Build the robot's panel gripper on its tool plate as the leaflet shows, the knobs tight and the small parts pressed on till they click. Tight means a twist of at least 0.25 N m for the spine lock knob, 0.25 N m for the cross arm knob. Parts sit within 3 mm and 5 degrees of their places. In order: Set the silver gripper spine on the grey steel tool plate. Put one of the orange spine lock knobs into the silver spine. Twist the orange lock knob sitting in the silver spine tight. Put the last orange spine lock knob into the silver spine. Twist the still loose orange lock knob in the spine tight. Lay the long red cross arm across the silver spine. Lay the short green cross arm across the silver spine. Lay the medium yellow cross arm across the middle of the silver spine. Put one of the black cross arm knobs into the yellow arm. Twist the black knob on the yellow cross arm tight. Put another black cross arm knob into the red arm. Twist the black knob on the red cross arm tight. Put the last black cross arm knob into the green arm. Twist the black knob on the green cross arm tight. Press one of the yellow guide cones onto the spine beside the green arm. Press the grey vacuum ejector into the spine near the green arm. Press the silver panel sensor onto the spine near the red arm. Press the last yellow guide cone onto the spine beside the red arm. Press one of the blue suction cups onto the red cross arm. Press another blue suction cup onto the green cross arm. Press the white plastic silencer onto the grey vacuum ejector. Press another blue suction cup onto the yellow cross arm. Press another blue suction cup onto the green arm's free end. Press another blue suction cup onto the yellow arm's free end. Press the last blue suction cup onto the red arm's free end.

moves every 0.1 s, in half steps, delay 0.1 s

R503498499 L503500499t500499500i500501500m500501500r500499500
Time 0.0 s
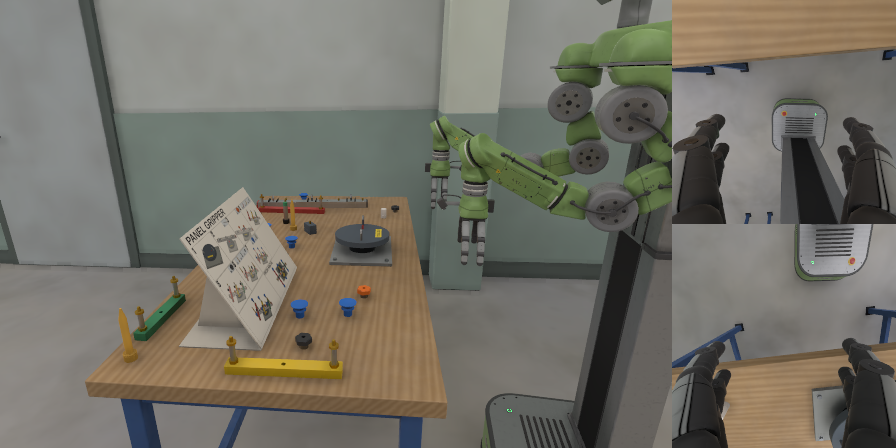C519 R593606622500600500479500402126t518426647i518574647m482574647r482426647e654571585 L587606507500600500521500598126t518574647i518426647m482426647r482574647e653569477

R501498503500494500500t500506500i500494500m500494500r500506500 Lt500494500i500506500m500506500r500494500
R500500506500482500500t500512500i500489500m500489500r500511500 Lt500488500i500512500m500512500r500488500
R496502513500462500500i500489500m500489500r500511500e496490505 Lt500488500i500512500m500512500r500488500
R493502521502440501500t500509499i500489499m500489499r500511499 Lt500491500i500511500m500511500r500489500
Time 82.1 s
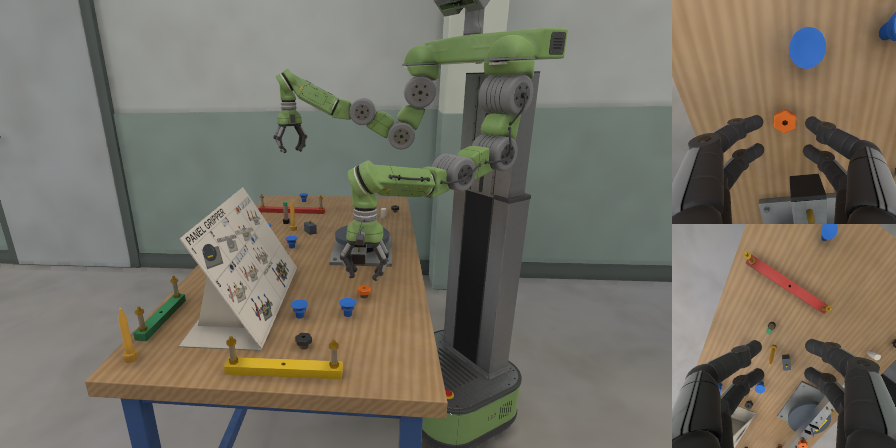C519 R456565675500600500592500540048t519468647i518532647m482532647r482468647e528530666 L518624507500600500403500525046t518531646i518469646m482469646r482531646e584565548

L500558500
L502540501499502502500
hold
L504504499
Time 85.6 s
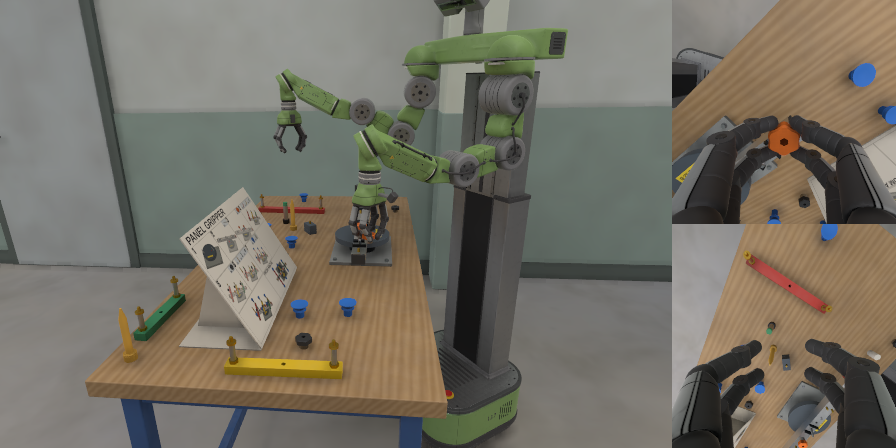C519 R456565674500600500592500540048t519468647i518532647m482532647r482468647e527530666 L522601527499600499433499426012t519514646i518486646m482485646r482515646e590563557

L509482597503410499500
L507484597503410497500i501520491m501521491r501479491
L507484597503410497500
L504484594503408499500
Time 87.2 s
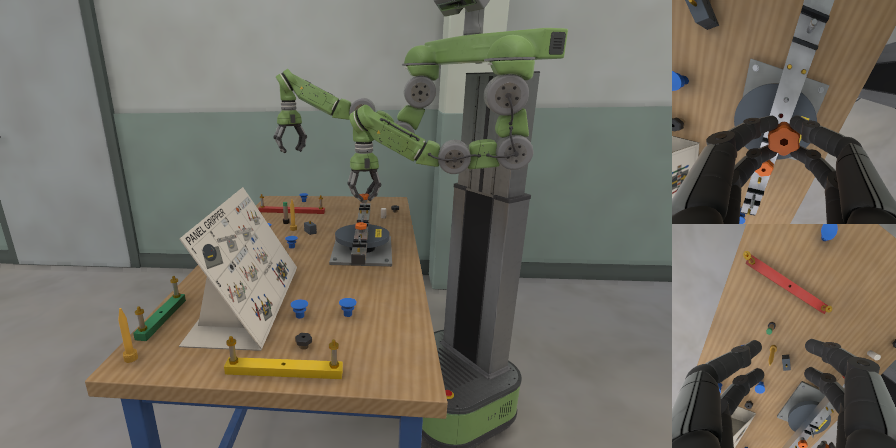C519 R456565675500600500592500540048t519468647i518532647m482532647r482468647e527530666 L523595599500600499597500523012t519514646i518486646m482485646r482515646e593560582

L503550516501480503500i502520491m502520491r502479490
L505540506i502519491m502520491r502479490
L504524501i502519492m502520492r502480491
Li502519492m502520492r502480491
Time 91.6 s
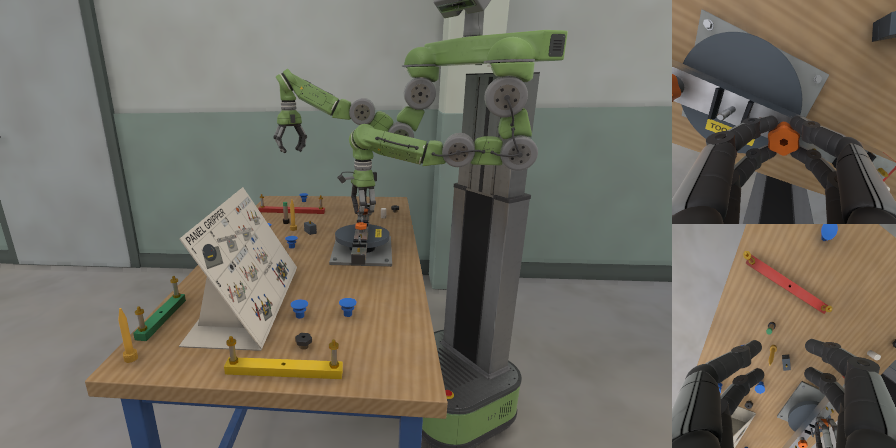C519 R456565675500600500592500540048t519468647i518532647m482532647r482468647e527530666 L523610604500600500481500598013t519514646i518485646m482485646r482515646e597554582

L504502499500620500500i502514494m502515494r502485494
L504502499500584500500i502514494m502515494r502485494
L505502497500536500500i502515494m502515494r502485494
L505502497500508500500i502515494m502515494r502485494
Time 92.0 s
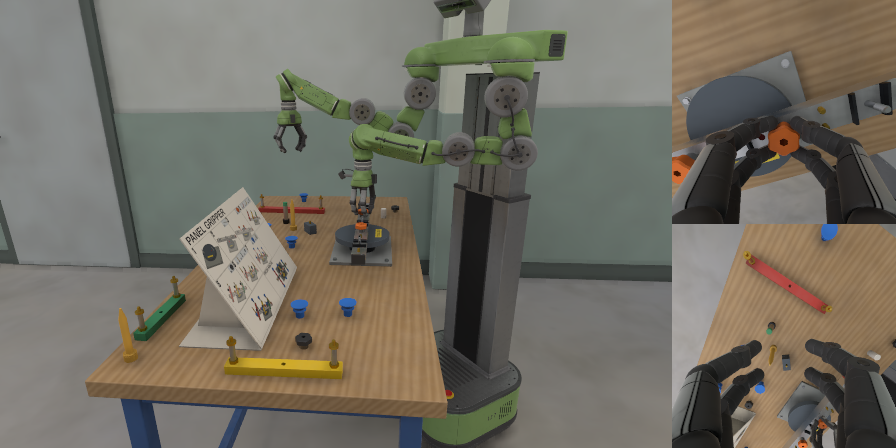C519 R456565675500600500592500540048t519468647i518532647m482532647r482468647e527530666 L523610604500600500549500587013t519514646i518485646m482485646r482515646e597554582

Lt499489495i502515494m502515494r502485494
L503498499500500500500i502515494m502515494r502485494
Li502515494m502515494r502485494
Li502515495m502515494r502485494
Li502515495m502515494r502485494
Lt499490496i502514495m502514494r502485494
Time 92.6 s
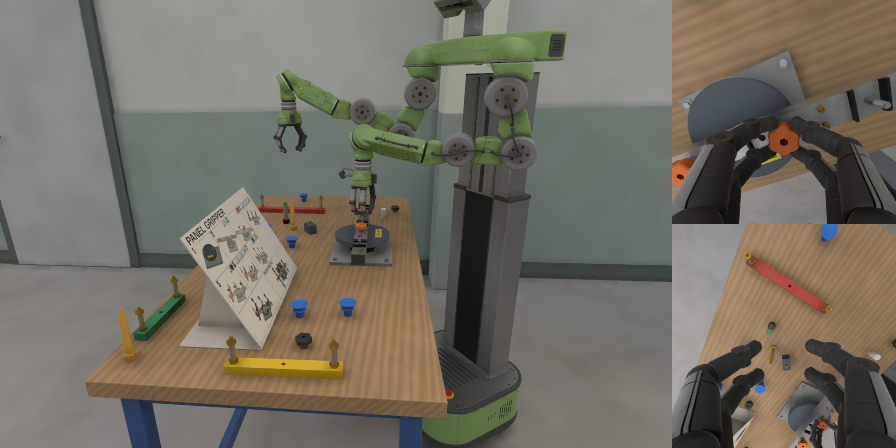C519 R456565675500600500592500540048t519468647i518532647m482532647r482468647e527530666 L523610604500600500549500587013t519514646i518485646m482485646r482515646e597554582

L504500499t499495499i501507498m501507498r501493498
L504502499500498500500t500501500i500500499m500500501r500500501
L505502497500496500500i500499500m500499500r500501500e498510499
L505502497500494500500t500502500i500499500m500499500r500502500
L504502499500464500500i500498499m500498499r500502499
L503502499500418500500t500503500i500497500m500497500r500503500
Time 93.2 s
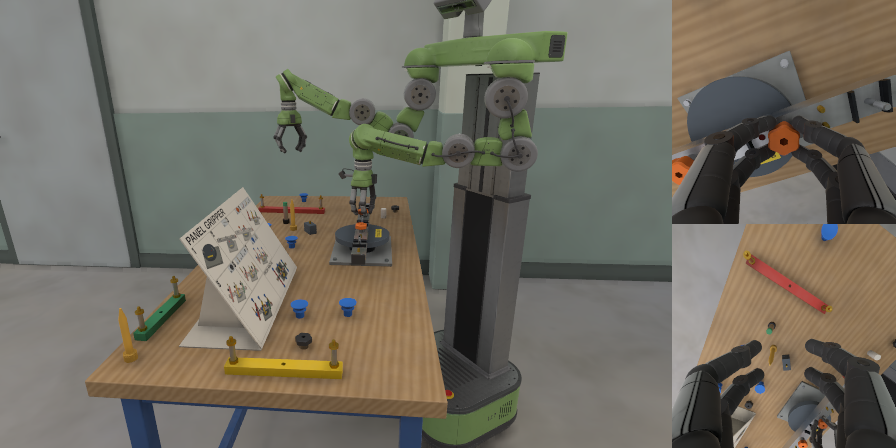C519 R455565675500600500592500540048t519468647i518532647m482532647r482468647e527530666 L523610604500600500545500589017t519517646i518483646m482483647r482517646e597555582

L503500499500386500500t500508500i500492500m500493500r500507500
L504498499500376500500t500508500i500491501m500492500r500508500
L504498499500376500500i500494501m500495500r500505500
L503500499500374500500t500501500i500498500m500499500
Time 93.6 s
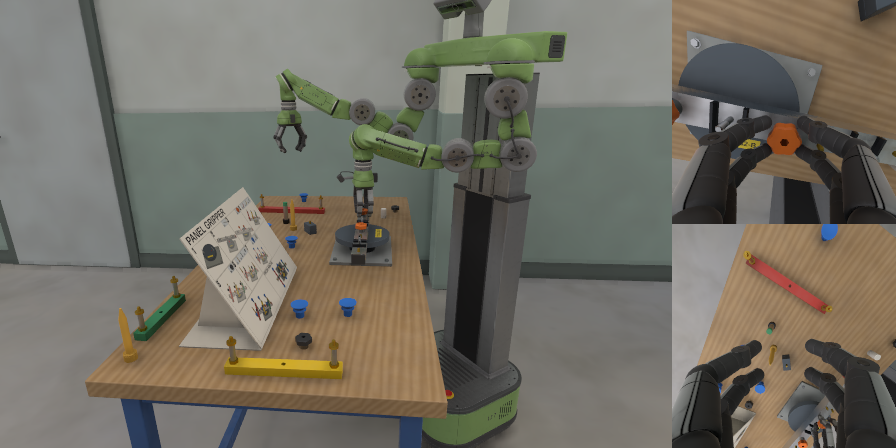C519 R456565674500600500592500540048t519468647i518532647m482532647r482468647e527530666 L523610604500600500480500598030t519523646i518477646m482477646r482523646e597559582

L503498499500374500500
L503498499500374500500i500501500m500501500
L502500501500374500500
L502500501500376500500
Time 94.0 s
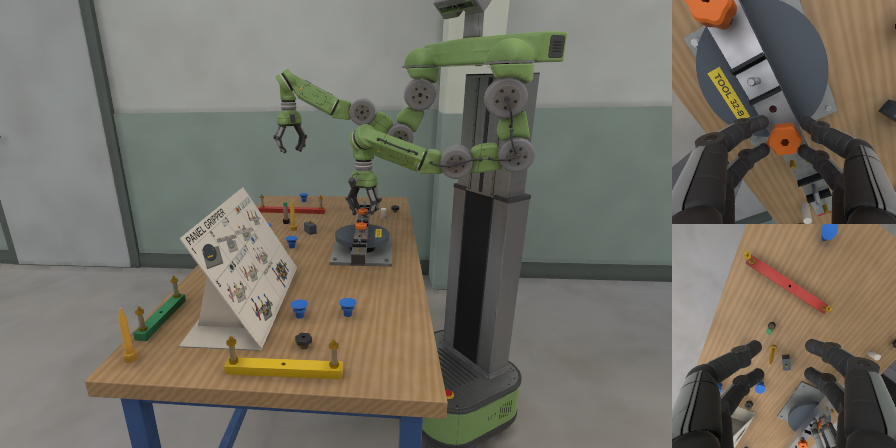C519 R456565675500600500592500540048t519468647i518532647m482532647r482468647e527530666 L523610604500600500411500545033t519525647i518475646m482476646r482525646e596564582

L503498499500376500500
L504498499500374500500
L503498499501374498500
L503500499501374498500e493506502
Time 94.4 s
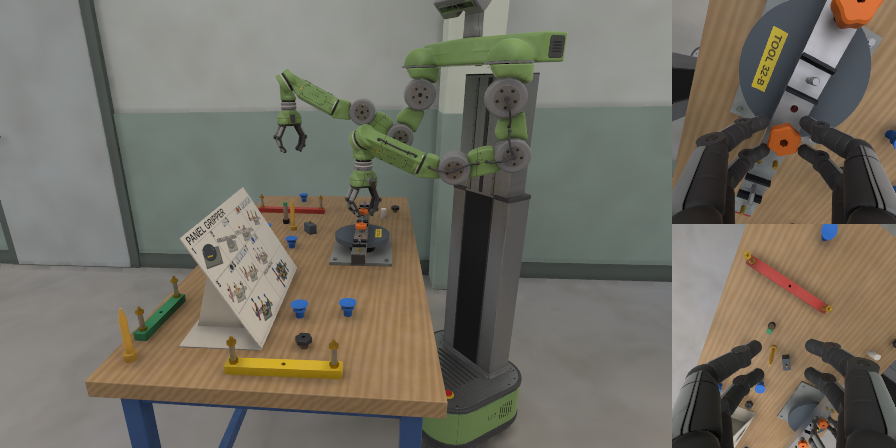C519 R456565675500600500592500540048t519468647i518532647m482532647r482468647e527530666 L523610604499600500409499459033t519524647i518475647m482476646r482525646e595569583

L503498499500376500500e497496501
L504500499500376500500e499496502
L504500499500376500500e497500501
L503500499500374500500e496498501
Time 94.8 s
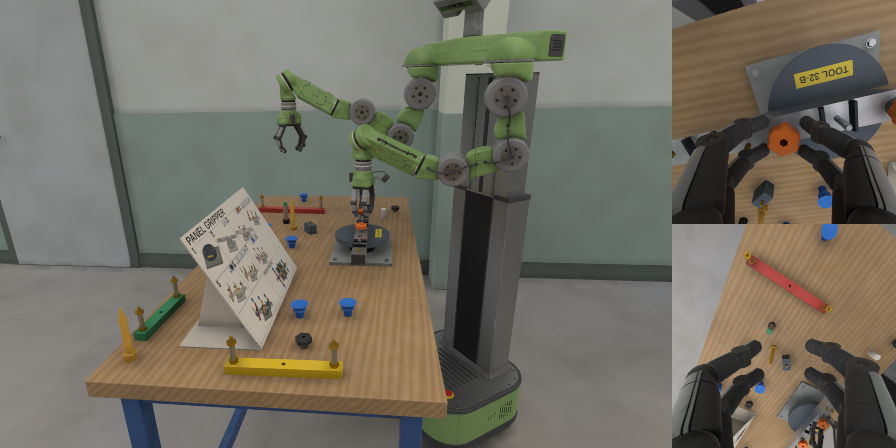C519 R456565675500600500592500540048t519468647i518532647m482532647r482468647e527530666 L523610604500600500474500403033t519524647i518475647m482476646r482525646e594569583

L502498501500374500500e496498501
L502498501500376500500e496498501
L503498499500374500500e498500499
L503498499500374500500e500500500
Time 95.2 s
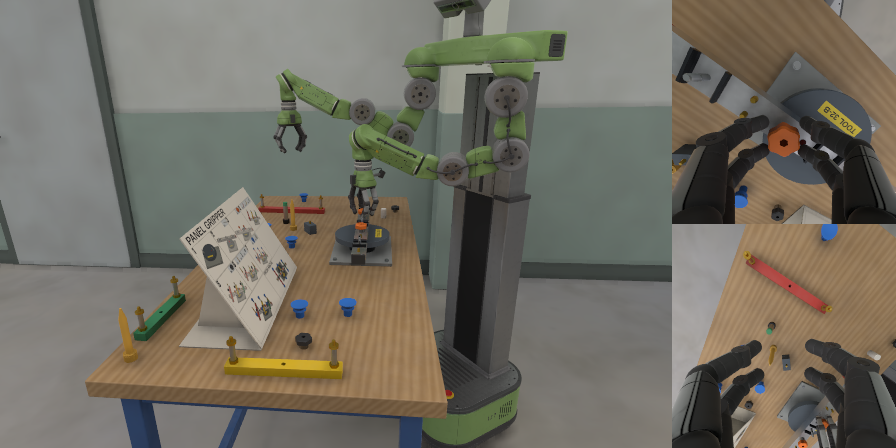C519 R456565675500600500592500540048t519468647i518532647m482532647r482468647e527530666 L523610604500600499567499426033t519524647i518475647m482476646r482525646e594569583

L503500499500374500500t500494500i500506500m500506500r500495500e500500500
L503500499500374500500t500490500i500510500m500510500r500490500
L503498499500398500500t500493498i500511497m500511497r500490497
L503498499502432501500t500499500i500501500m500501500r500499500
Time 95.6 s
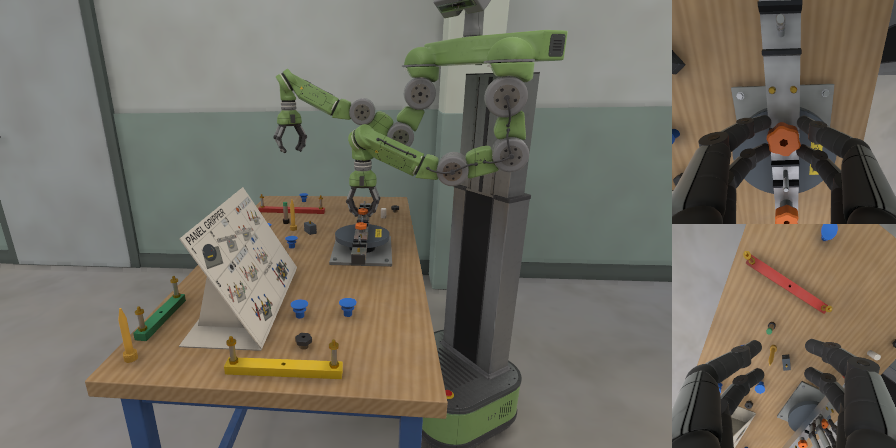C519 R456565675500600500592500540048t519468647i518532647m482532647r482468647e527530666 L523610604501600500600499495024t519520647i518480647m482480647r482521646e594570583

L503498499500496500500t499500500i500499500m500499500r500501501
L504498499499566502500t500491497i500511496m500512496r500489497
L504498499499612502500t500480492i500527488m500527488r500474489
L504500499500626500500t500473487i500538479m500537479r500463479
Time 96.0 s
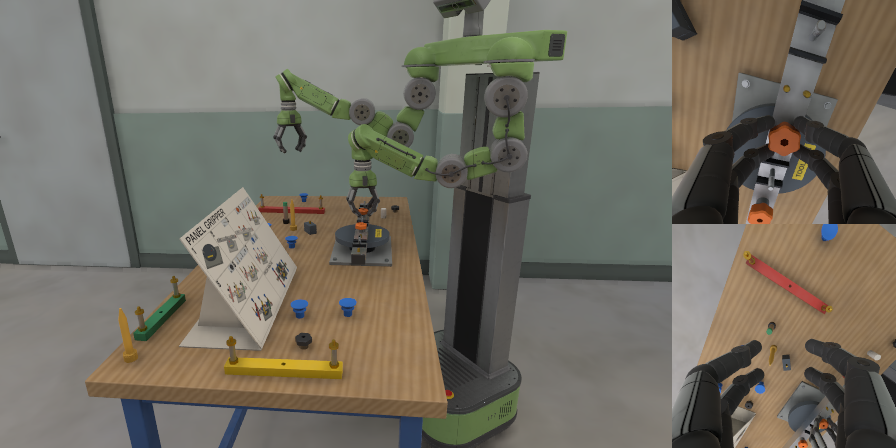C519 R455565675500600500592500540048t519468647i518532647m482532647r482468647e527530666 L523610604500600500600500503018t519517646i518483646m482483646r482518646e594571583

L503498499500626500500t499478488i500535480m500533481r500467481
L504498499500626500500t499481490i500531484m500529484r500471484
L504498499500626500500t499484492i500527487m500525487r500475487
L504498499500626500500t499486493i500525488m500523489r500477489
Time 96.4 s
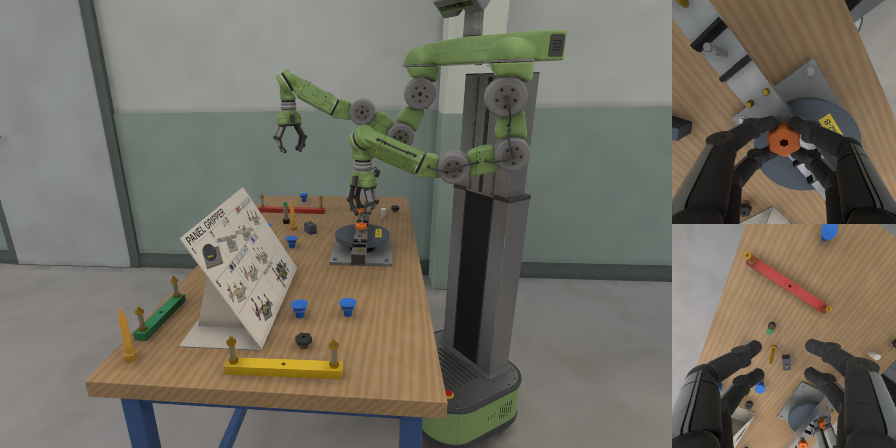C519 R455565675500600500592500540048t519468647i518532647m482532647r482468647e527530666 L523610604500600499556499417012t520513645i518485645m482486645r482515645e595566583

L504498499500626500500t499487494i500523489m500522490r500478490
L504498499500626500500i500522490m500521491r500479491
L504498499500626500500t498488495m500520491r500480491
L504498499500628500500i500521491
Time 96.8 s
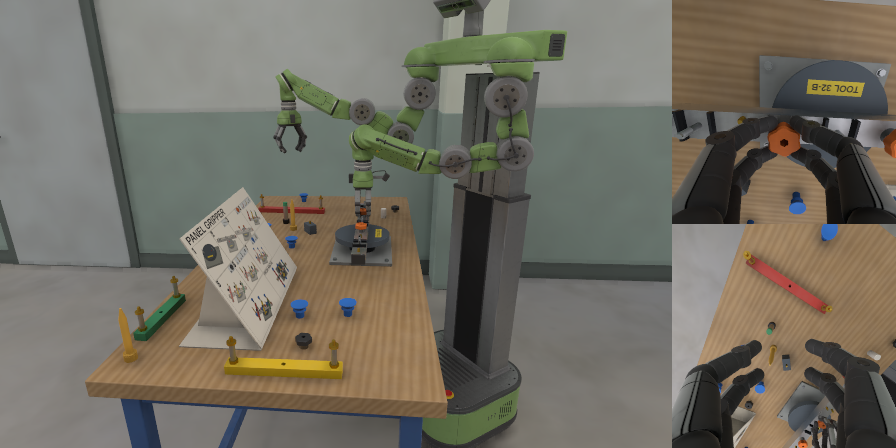C519 R456565675500600500592500540048t519468647i518532647m482532647r482468647e527530666 L523610604500600499482499402012t520513645i518485645m482486645r482515646e596563582

L505498497500626500500m500519491e500492500
L503498499502626501500i501520491r501481491
L503498499502626501500t499488495m501518492r501481492
L503498499499626502500i501519492r501482492
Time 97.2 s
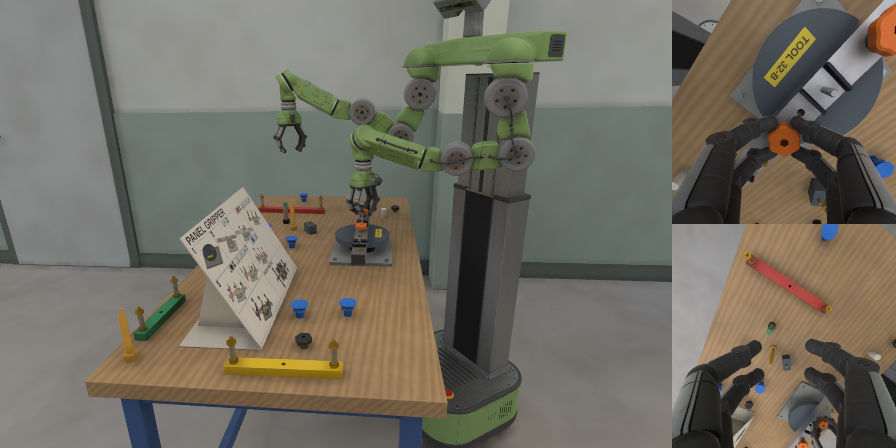C519 R455565675500600500592500540048t519468647i518532647m482532647r482468647e527530666 L523610604500600500412500453013t519514646i518485646m482486645r482515646e596560582

L503498499499628502500t499489495m501517492
L503498499500628500500r501482492
L503498499500626500500i501518492
L503498499502626501500
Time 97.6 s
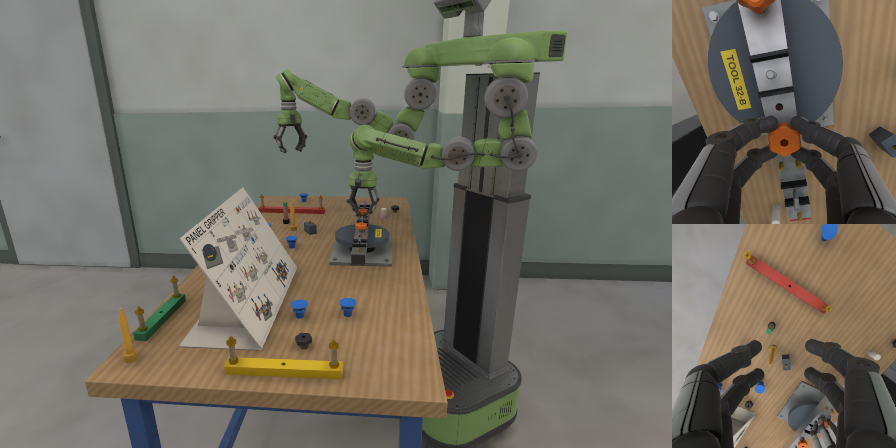C519 R456565675500600500592500540048t519468647i518532647m482532647r482468647e527530666 L523610604500600500408500540013t519514646i518485646m482486645r482515646e597556582

L504498499502626501500i501519492m501518492r501482492
L504498499500626500500
L504498499499626502500
L504498499502626501500
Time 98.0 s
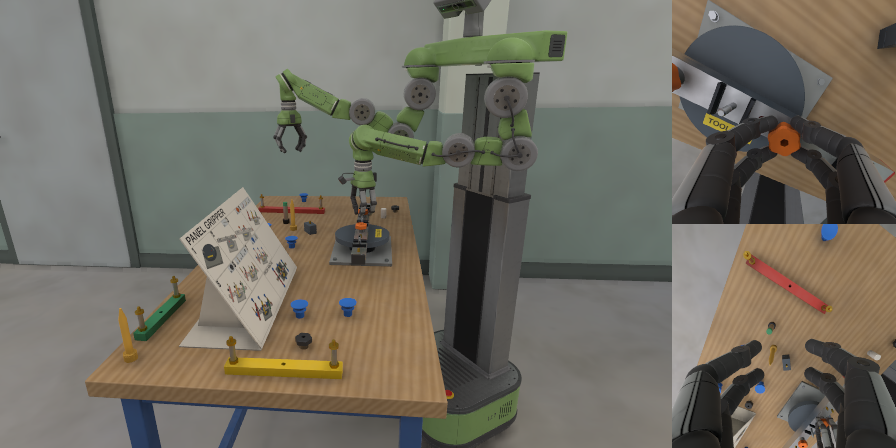C519 R455565674500600500592500540048t519468647i518532647m482532647r482468647e527530666 L523610604500600500485500599013t519514646i518485646m482486645r482515646e597554582

L504498499502626501500
L504498499500626500500
L504498499500596500500
L504498499500548500500
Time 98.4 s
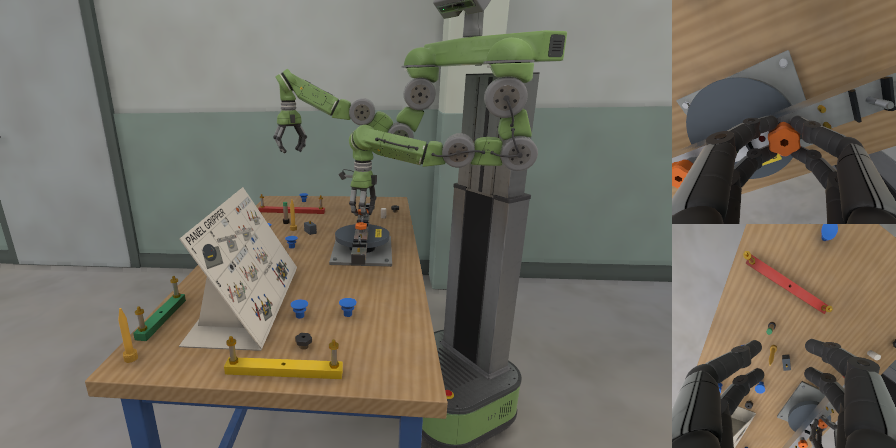C519 R455565675500600500592500540048t519468647i518532647m482532647r482468647e527530666 L523610604500600500559500581013t519514646i518485646m482486645r482515646e597554582

Lt499488495i501520491m501518492r501481492
hold
Li501519492m501517492r501482492
Lt500494498i500509497m500509497r500491497e496506501
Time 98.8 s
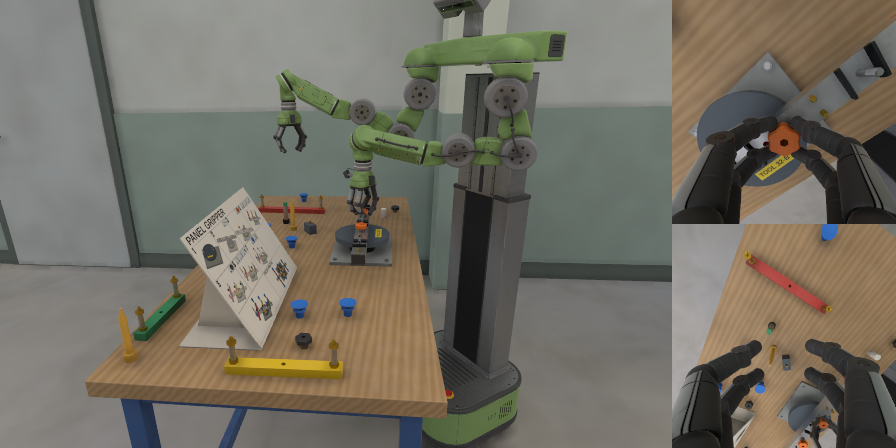C519 R455565675500600500592500540048t519468647i518532647m482532647r482468647e527530666 L523610604500600500575500567013t519514646i518485646m482486645r482515646e597554582

Lt500501500i500500501m500500501r500500501
L504498499500496500500i500499500m500499500r500501500
L503500499500494500500t500502500i500499500m500499500r500502500
L503500499500464500500t500502500i500498499m500499499r500502499
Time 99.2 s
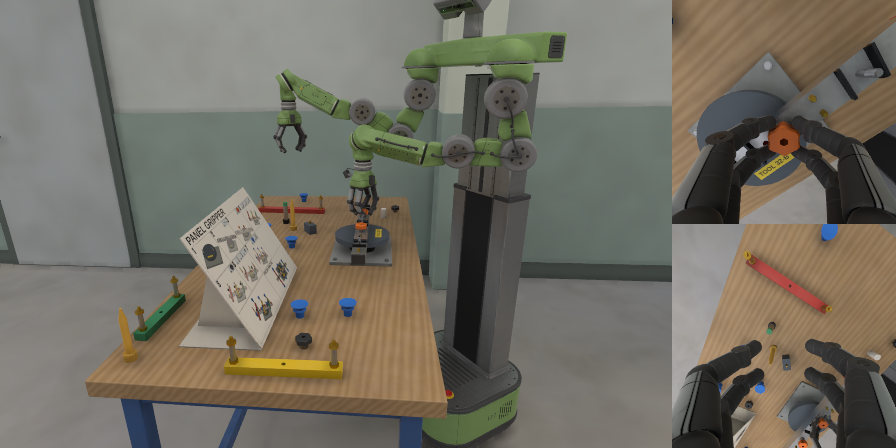C519 R456565675500600500592500540048t519468647i518532647m482532647r482468647e527530666 L523610604500600500573500568017t519516646i518483646m482483646r482517646e597555582

L503500499500420500500t500503500i500497500m500497500r500503500
L504500499500388500500t499507500i500493500m500493500r500507500
L503498499500380500500t499508500i500492500m500492500
L503498499500378500500t499505500i500495500m500494500
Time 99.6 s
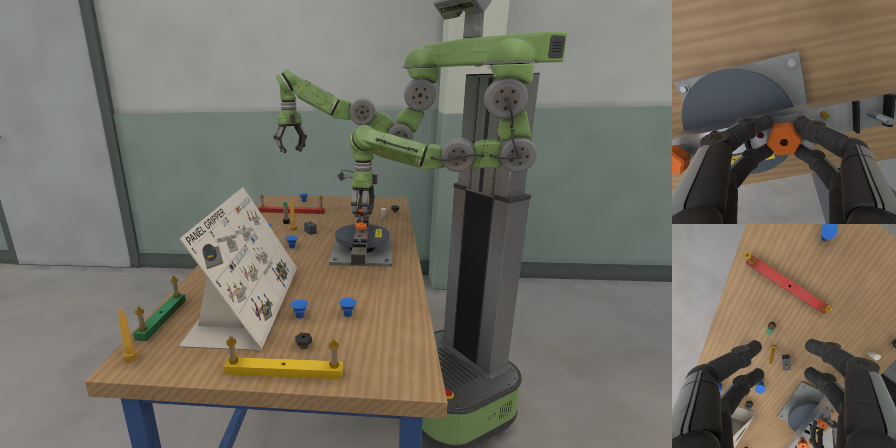C519 R456565675500600500592500540048t519468647i518532647m482532647r482468647e527530666 L523610604500600500525500597027t519521646i518479646m482479646r482521646e597558582

L503498499500376500500m500498500
L504498499500376500500
L503498499500376500500
L502500501500378500500
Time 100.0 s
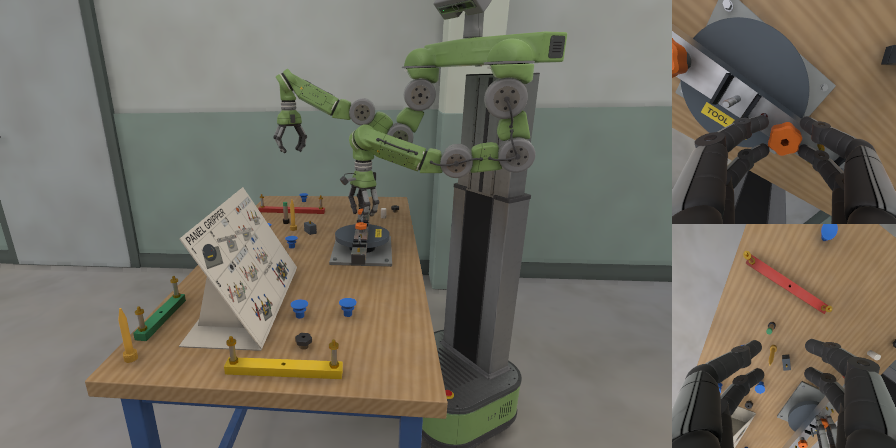C519 R456565675500600500592500540048t519468647i518532647m482532647r482468647e527530666 L523610604500600500441499581034t518525646i518475646m482475646r482525646e596562582

L502500501500378500500
L503498499500378500500
L504498499500376500500
L503498499501376498500
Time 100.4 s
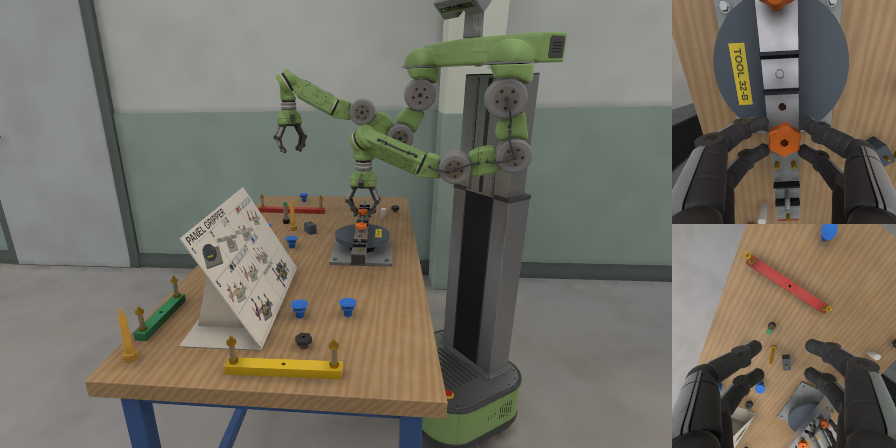C519 R456565675500600500592500540048t519468647i518532647m482532647r482468647e527530666 L523610604499600500400499496034t518525646i518475646m482475646r482525646e595569582

L503500499501378498500e492508504
L503500499501378498500
L504500499498378499500e496500501
L502498501500378500500e496496501
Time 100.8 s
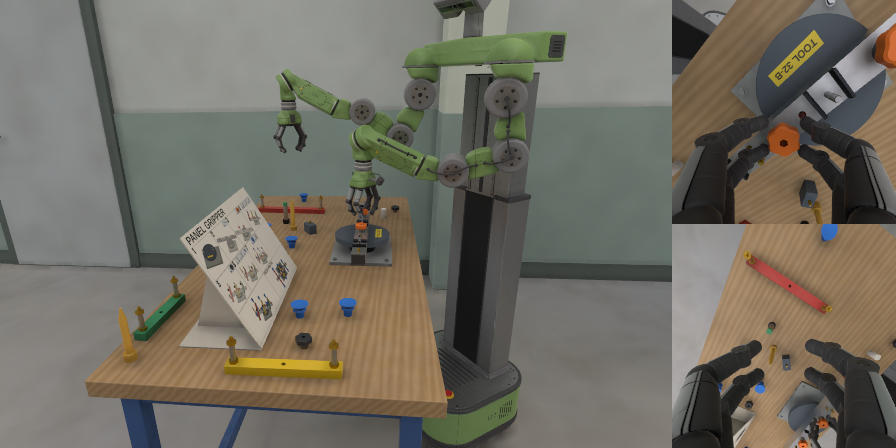C519 R456565675500600500592500540048t519468647i518532647m482532647r482468647e527530666 L523610604500600500431500428034t518525646i518475646m482475646r482525646e594570583

L502498501500378500500e496494501
L504500499500378500500e496502501
L503500499500378500500e496502501
L503498499500376500500e496498499
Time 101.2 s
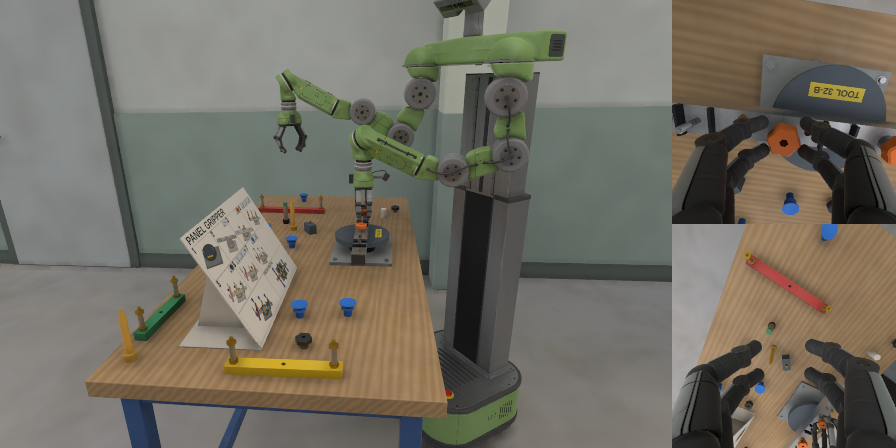C519 R456565675500600500592500540048t519468647i518532647m482532647r482468647e527530666 L523610604500600499521499402034t518525646i518475646m482475646r482525646e594570583

L503498499500376500500e496496499
L504498499500378500500e496500499
L504500499500378500500t500501500e496502499
L503498499500376500500t500495500i500505500m500505500r500495500e496500499
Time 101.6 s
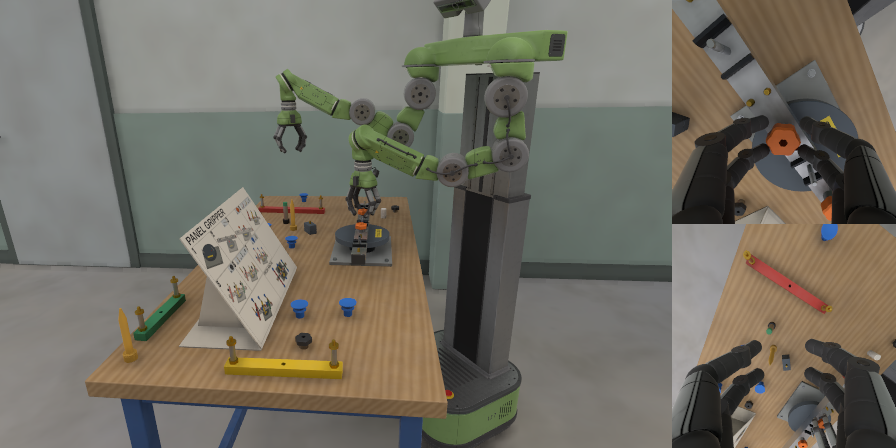C519 R456565675500600500592500540048t519468647i518532647m482532647r482468647e527530666 L523610604501600500588499453034t518525646i518475646m482475646r482525646e594570583

L503498499500376500500t500490500i500510500m500510500r500490500e498500499
L503498499500398500500t500496499i500506499m500506499r500494499
L503500499500434500500t500488495i500519493m500519493r500481493
L503498499499498502500t500501500i500499500m500499500r500498500
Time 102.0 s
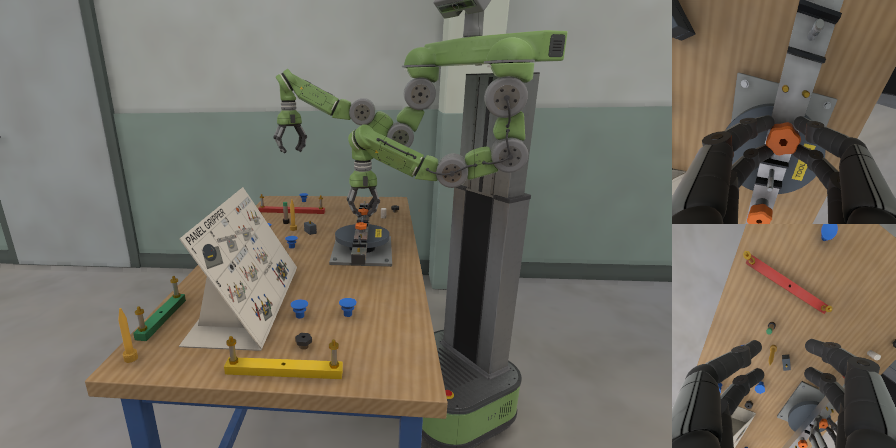C519 R456565675500600500592500540048t519468647i518532647m482532647r482468647e527530666 L523610604501600500598499518021t518519646i518482646m482482646r482517646e594570583

L503498499501566503500t500496499i500507498m500506498r500494498
L504498499502612501500t500487496i500520492m500519492r500480492
L504498499500626500500t500477489i500534481m500533482r500466481
L503498499500628500500t500477488i500536479m500535480r500465479
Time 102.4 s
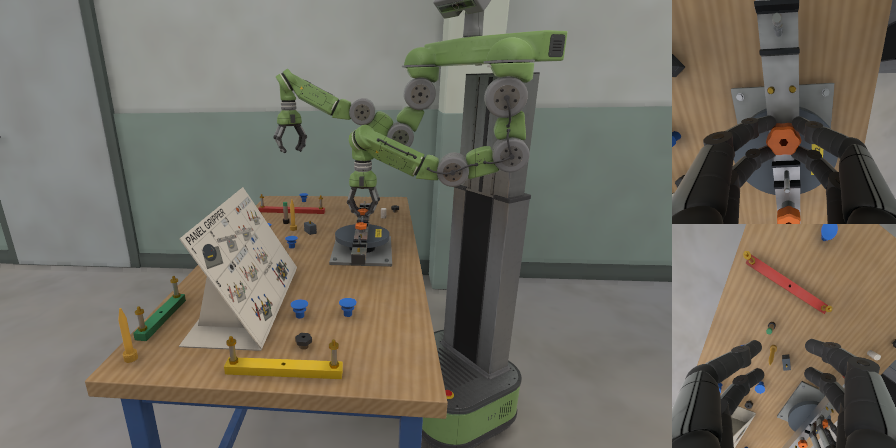C519 R456565675500600500592500540048t519468647i518532647m482532647r482468647e527530666 L523610604501600500596500470015t519515645i518484645m482485645r482515645e594570583

L502498501500626500500t499479489m500533481r500467481
L504498499500626500500t499481490i500533482m500531483r500469482
L506498500499626502500t498482491i500532483m500527485r500472485
L506498500501626503500i500531483m500526485r500473485
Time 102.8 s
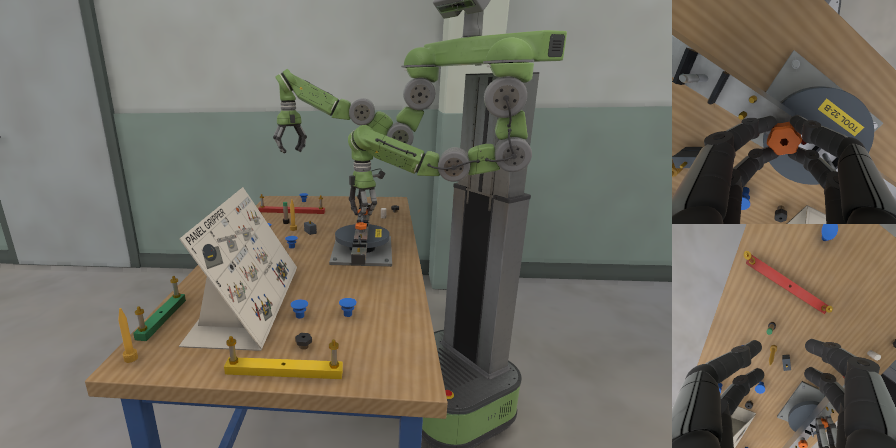C519 R455565675500600500592500540048t519468647i518532647m482532647r482468647e527530666 L523611604501600500537499407013t520513644i518484645m482488644r482512644e595565583

L507498498500626500500t498483492i500530484m500525486r500474486
L507498498500628500500m500525487
L507498498500628500500t498484492i500529485m500524487r500475486
L505498497500626500500e500496500
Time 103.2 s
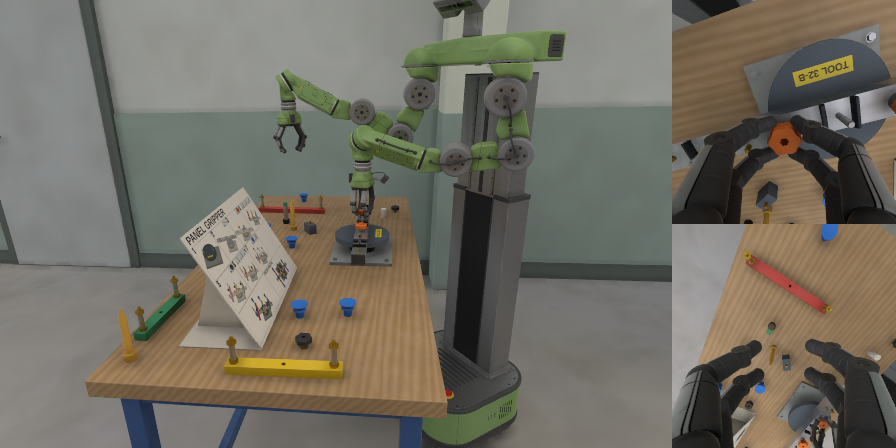C519 R455565675500600500592500540048t519468647i518532647m482532647r482468647e528530666 L523611604500600500440500420013t520514644i518484645m482488644r482512644e596561582

L505498497499626502500e497504501
L506498495499626502500i501528485r501475487e500504500
L504498495500626500500i501529484m501523487r501475487e501500498
L503498497500626500500i501530485m501523488r501475487e498498499
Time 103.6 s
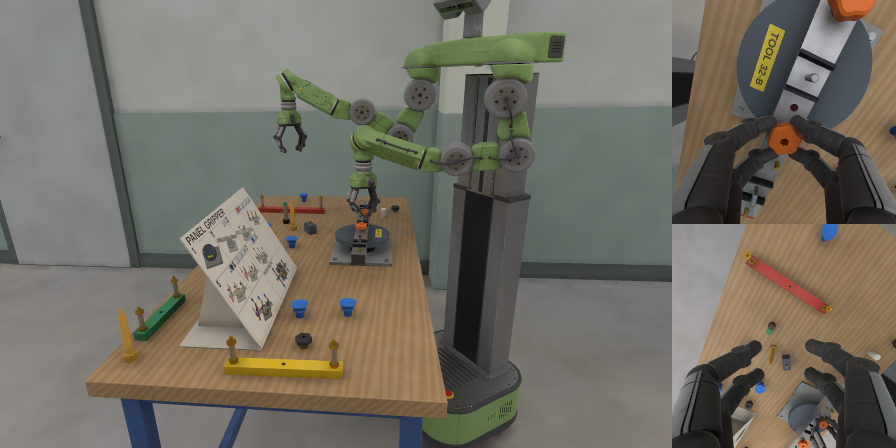C519 R455565675500600500592500540048t519468647i518532647m482532647r482468647e528530666 L523611604500600500401500485013t520514644i518484645m482488644r482513644e597561582

L503498497502626501500i501529485m501523488r501475487e498498499
L503498497502628501500e498502499
L501498496499626502500e498504499
L501498496499626502500i501529485m501523488r501475487e498500499
